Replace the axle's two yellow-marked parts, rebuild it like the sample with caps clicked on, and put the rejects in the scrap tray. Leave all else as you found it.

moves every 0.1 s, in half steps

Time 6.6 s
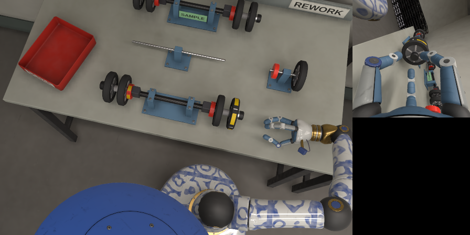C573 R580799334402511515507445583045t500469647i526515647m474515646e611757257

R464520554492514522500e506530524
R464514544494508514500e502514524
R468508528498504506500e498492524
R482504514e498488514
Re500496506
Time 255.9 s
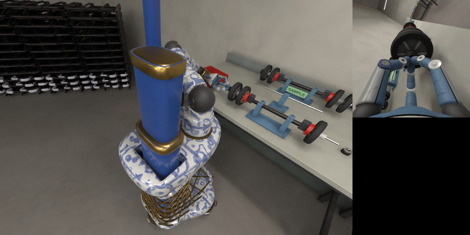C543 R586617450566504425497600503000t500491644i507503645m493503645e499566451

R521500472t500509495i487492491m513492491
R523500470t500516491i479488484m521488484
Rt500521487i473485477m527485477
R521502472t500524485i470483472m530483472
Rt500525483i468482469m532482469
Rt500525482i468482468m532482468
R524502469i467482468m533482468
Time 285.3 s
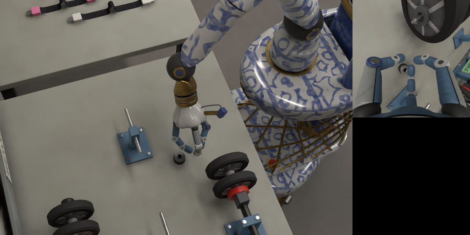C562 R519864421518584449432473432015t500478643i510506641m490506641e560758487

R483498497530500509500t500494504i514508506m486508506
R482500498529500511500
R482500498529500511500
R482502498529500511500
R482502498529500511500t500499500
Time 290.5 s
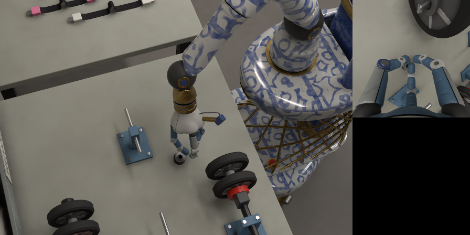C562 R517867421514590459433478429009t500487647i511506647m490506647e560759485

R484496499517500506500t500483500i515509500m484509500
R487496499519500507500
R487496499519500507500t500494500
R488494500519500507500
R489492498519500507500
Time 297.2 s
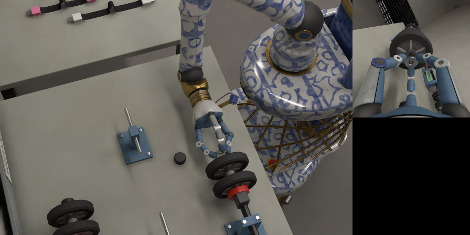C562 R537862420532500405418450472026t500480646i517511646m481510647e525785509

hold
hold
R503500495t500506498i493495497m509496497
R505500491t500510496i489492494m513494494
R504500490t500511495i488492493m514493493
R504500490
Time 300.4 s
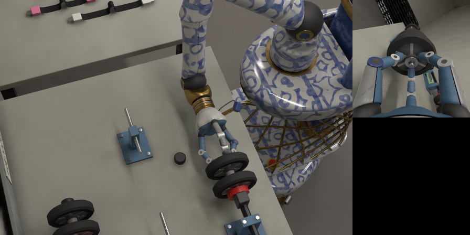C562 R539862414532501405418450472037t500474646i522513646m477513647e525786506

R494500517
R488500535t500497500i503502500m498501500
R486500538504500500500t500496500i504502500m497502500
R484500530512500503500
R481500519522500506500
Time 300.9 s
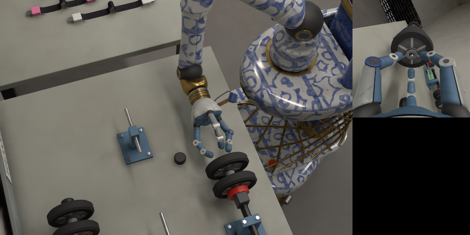C562 R536862422532507406419450469044t500470646i526515646m474515647e527783509

R479502511527500510500
R480504502531500510500
R479502499533500511500
R480502497535500512500
R480502497535500512500
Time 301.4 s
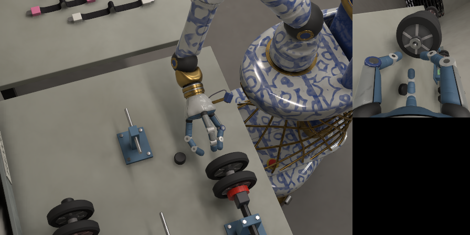C562 R530864422530538412424454454045t500470646i526515647m474515647e539770505

R479502496535500512500
R479502496535500512500
R480500495535500512500
R482500496536500510500
R479502496536502510500
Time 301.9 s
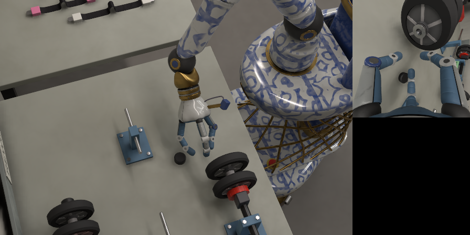C562 R524865422525567430429463440045t500470646i526515647m474515647e551761497

R479502496535502512500
R480500495535500512500
R480500495535500512500
R479502496535500512500
R480502497535500512500
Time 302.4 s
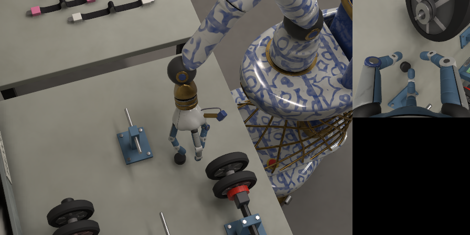C562 R518866421516588455433476430045t500470646i526515647m474515647e558759489

R480502497535502512500
R480502497536502510500
R480504497536500510500
R479504496535500512500
R480508497533500511500
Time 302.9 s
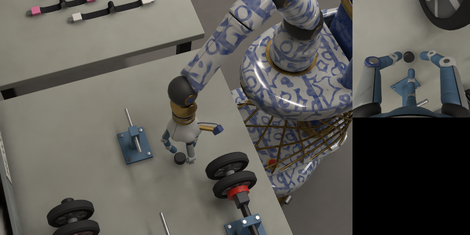C562 R512868421505599485434492425045t500470646i526515647m474515647e561761477

R482512498530500512500
R487518499523500509500
R494520499514500504500
R497512501508500502500
hold
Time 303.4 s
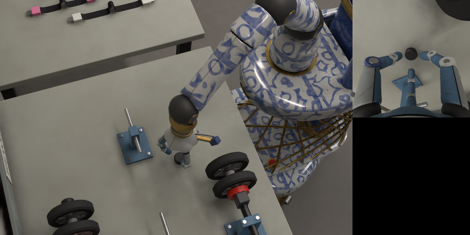C562 R510871421500600500434500424045t500470646i526515647m474515647e561766468

hold
R503516499
R504532500498500499500t500502500i498499500m503498500
R504534500t500504500i496498500m505497500
R502528501i496498500
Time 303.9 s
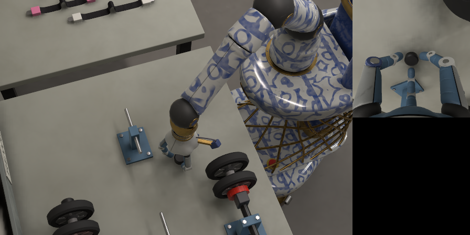C562 R510877421500600500434500424039t500472646i524514647m477514647e560767467

R500518500t500504500i496498500m505497500
Rt500504500i496498500m505497500
Rt500504500i496498500m505497500
R500500500t500504500i496498500m505497500
Rt500508497i489494495m511493494
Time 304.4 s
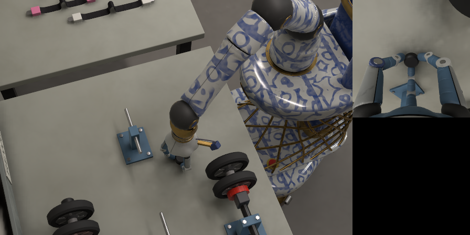C562 R510879421500600500434500424031t500476647i521512647m481511648e559768466

Rt500525487i469482479m532482477
Rt500538473i456474456m544474454
Rt500541468i454473449m546474448
R500496500t500540469i454473450m544475451
R500482500i454473451m544475453
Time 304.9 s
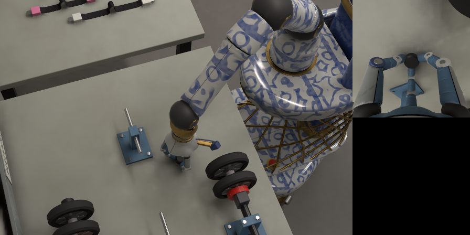C562 R510879421500600500434500424026t500479645i519512645m484510645e559768466

R502468501496500500500t500539471
R506466501488500497500
R511474502481500493500
R515482502473500490500
R518488504465500488500
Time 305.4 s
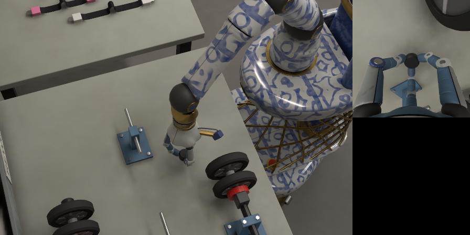C562 R513872421504599486434492425026t500479645i519512645m484510645e560763474

R520490505463500487500
R520492505463500487500
R521494504463500487500
R521494504463500487500
R520494505462500489500
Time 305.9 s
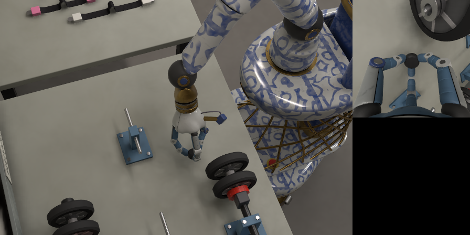C562 R519869421516586452432474432026t500479645i519512645m484510645e556760489

R522494506461500488500i455471450e476504544
R522494506463500487500
R521496504463498487500
R520496505463498487500
R520494505462500489500
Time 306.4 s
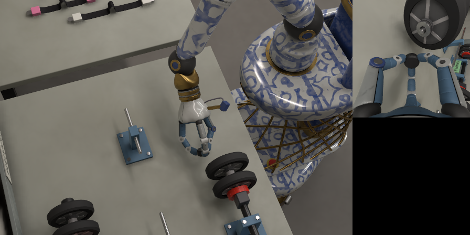C562 R525867422525565428428462441026t500479645i520511645m484510645e548762499

R520494505462500489500
R520494505463500487500
R520494505463500487500
R521492504462500489500
R521494504462498489500
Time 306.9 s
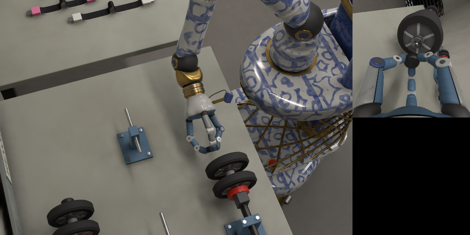C562 R531865423530534411423453456026t500479645i520511645m485510645e537771509

R520494503462498489500
R522494499465500488500
R522494495468500487500
R519496488476500493500
R512498484486500496500
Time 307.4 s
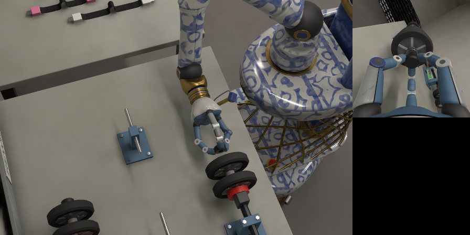C562 R536862421532502405418450472026t500479645i520511645m485510645e525786515

R507498488492500498500
hold
Ri454472449m543474454
hold
R501500498
R502502492
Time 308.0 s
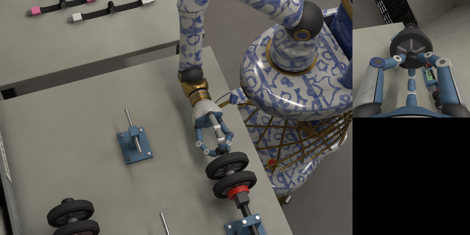C562 R537862420532500405418450473026t500479645i520511645m484510645e524789515

R504504486500498500500
R503504483
R503502483
R504500490
hold
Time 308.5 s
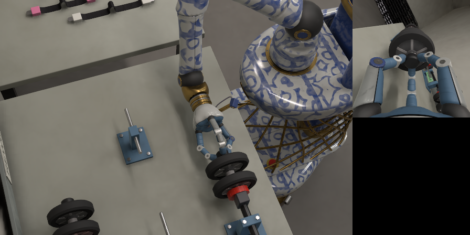C562 R538862417532499405418450472025t500479645i520511645m485510645e523790513

hold
R504500486
R508500479
R509502475
R510502473i454474452m543473452
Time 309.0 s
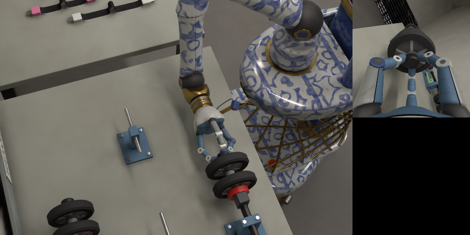C562 R538862415532499405418450472025t500480644i520511645m485511644e522790512

R510502469
R513502463
hold
Rt500537473i454473455m543473454
R512500465502500501500
hold
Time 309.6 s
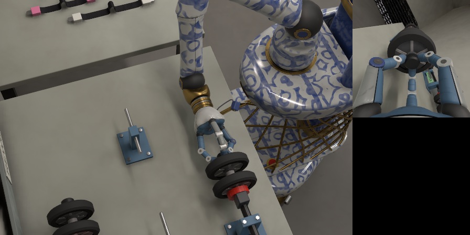C562 R538862415532499405418450473025t500480644i521511644m486511643e522790512

hold
R515500457
R517500454
R516500456
R514500462
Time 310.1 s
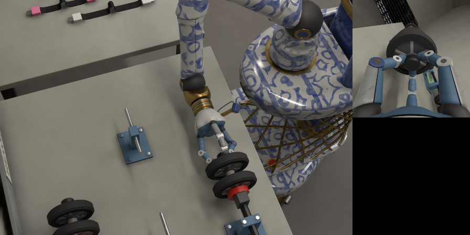C562 R539862413532499405418450473025t500480644i522509644m487511643e522791511

hold
Rm540473457
R513500475
R509500485
R505498496
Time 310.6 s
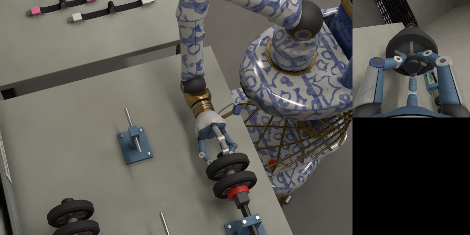C562 R539863412532499405418450472022t500482642i521507644m489512641e522791510

R502498508
R501500514
R499500513
Rm539471455
Rt500534475i451479453
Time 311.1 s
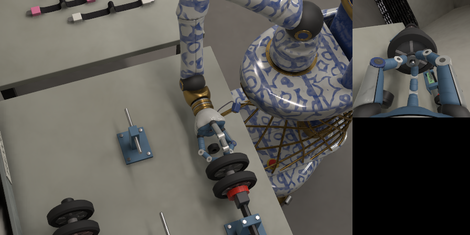C562 R539863414532500405418450472023t500483642i523504644m493515642e522790511

Rm534468458
R502496504i447485452m530467460
hold
Ri446487451m527465461
hold
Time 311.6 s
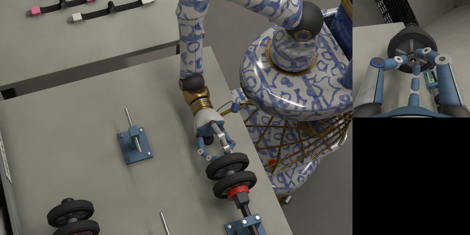C562 R538863414532500405418450472023t500483642i525501644m497516640e522790512

Ri445488451m527464461
hold
hold
R504498500t501528482i451485460m528470467
Rt500510495i482494492m512489492
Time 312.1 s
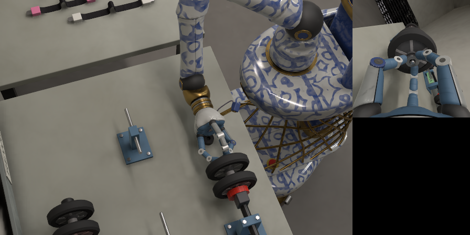C562 R538863414532500405418450472022t500482643i522506645m491513643e522790512

Rt500499500i502497500m504501498
Rt500499500i503498500m503502498
Rt500499500i502498499
Rt500498500i502499500m501500499
Rt500498500i502500500m501500499
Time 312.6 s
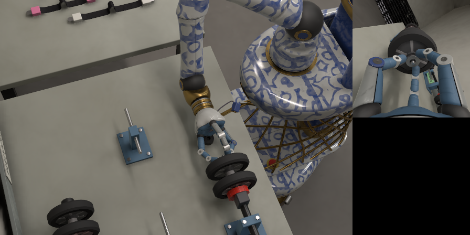C562 R539863414532500405418450472029t500480643i527504645m492517643e522790512

hold
R500498500i500500499
Rm502498499
Rt500502500m502498499
Rm502498498
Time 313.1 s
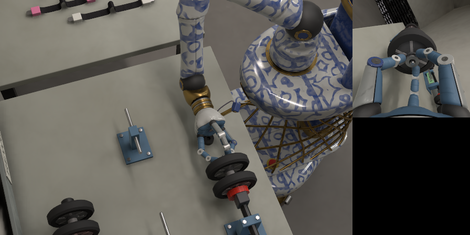C562 R539862414532500405418450472030t500478643i527503644m492518642e522790512

hold
Rt500501499m502498498
Ri500500501
Rt500502499m502497499
Rt500502499
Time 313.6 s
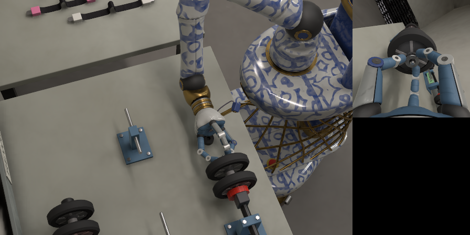C562 R539863414532500405418450472030t500479643i527504645m492518641e522790512

Rt500500499i501501500m499498500
Rt500490502i505509501m484501503
Rt500486503i504511501m479503504
Rt500486503i503511501m477501504
Rt500493502i501507501m488500503
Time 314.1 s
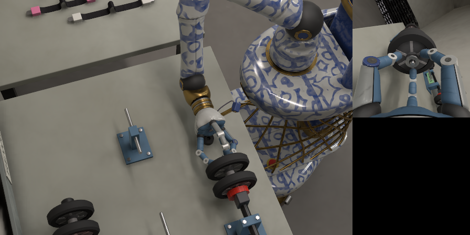C562 R539862414532500405418450472050t500467646i531513646m474519645e522790512

hold
hold
Ri500501500
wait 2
R494500517
R490500536
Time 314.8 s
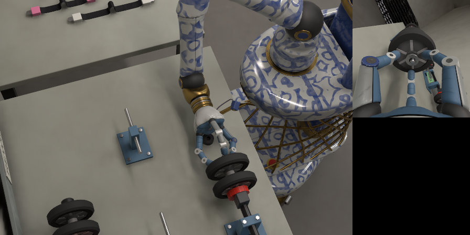C562 R538863417532500405418450472055t500465646i531517647m469518647e523790512

R489498540502500501500
R489500533508500502500t500502500i498500500m501499500
R491498525517500506500t500504499i494497498m506497498
R494498517525500509500t500501500i499500500m501499500
R497498512530500509500
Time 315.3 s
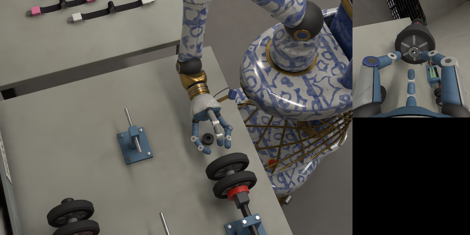C562 R535863424532515406421450465049t500467646i528516646m472516646e529781515

R496498510533500511500i502501501
R496498510536498510500
R496500510536500510500
R496500510535500512500
R496500510535500512500
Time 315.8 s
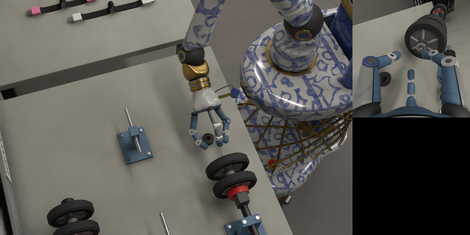C562 R534864427528547417426456450052t500466646i529517647m471516647e545765509

R496500510535500512500
R496498510535500512500
R496498510536500510500
R495498509536500510500
R495498509535500512500
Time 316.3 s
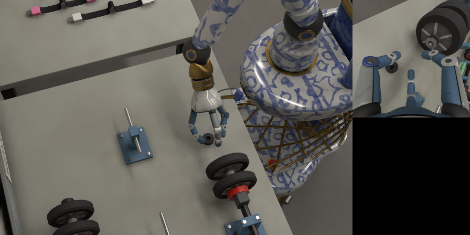C562 R533864430522574437430467437052t500466646i529517647m471516647e560755502

R498498508535500512500
R498498508538500511500
R496498510536500510500
R496498510535500512500
R496498510535500512500
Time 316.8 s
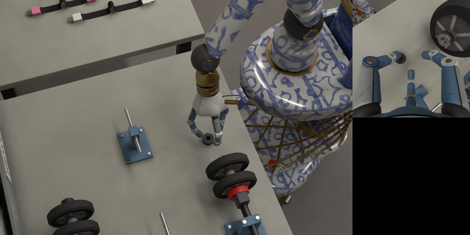C562 R532864433513591461433480429052t500466646i529517647m471516647e570752496

R496500507536500510500
R498504508536500510500
R500508504535500512500
R499512502532502513500
R497514501527502510500
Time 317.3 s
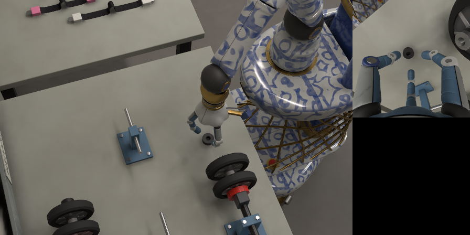C562 R531867435502600494434497425052t500466646i529517647m471516647e572753489

R500514500517500506500
R500508500
hold
hold
R502498501500494500500i499500500m501500500
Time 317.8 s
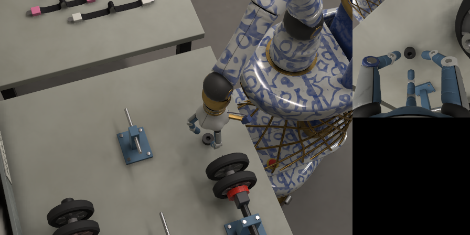C562 R530868436500600500435500424052t500466646i529517647m471516647e571754485

R502496501500484500500t500501500
R501494503500474500500
R501496503500468500500
R501496503500464500500
R500496500502462501500
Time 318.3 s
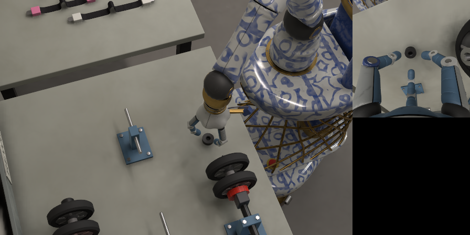C562 R531867436500600499455499411050t500467646i529517647m472516647e571754487

R500496500502462501500
R500498500501462498500
R502498501501462498500
R502498501500462500500
R502496501500462500500
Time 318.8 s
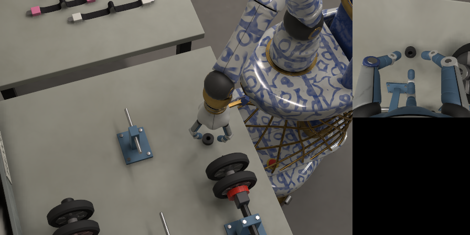C562 R531866436500600500489500401050t500467646i529517647m472516647e570754488

R500496500500464500500
R500496500500464500500
R500496500500462500500
R500498500500462500500
R500498500500462500500
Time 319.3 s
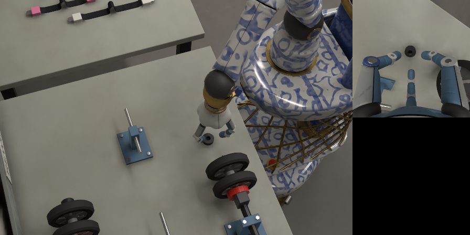C562 R531866436500600500525500403050t500467646i529517647m472516647e570754489

R501498503500462500500
R501496503500462500500
R500496500500462500500
R500496500500462500500
R500498500500462500500
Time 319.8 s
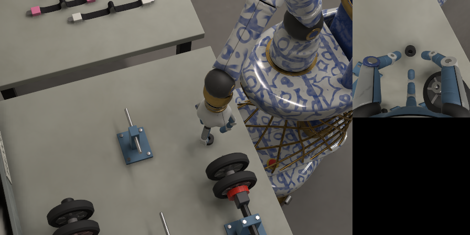C562 R531865436500600500560500420050t500467646i529517647m472516647e569754490

R500498500502464501500
R501496498503466507500
R502496501506472513500
R504496500508478521500
R503498499510480530500
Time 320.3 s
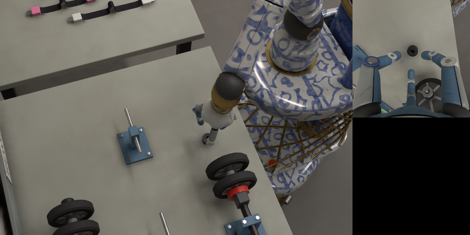C562 R531864436487599504579513440050t500467646i529517647m472516647e572753490

R504498500511482532500
R504498500512484533500
R504500500512484533500
R503502499511484532500
R503502499511484532500
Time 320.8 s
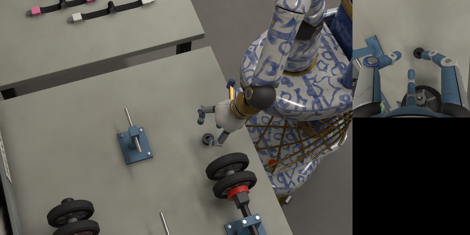C562 R531864437460591509579540454050t500467646i529517647m472516647e579752487

R503504499512484533500
R503504499512484533500
R502504501511482532500
R502504501511482532500
R504504500512484533500
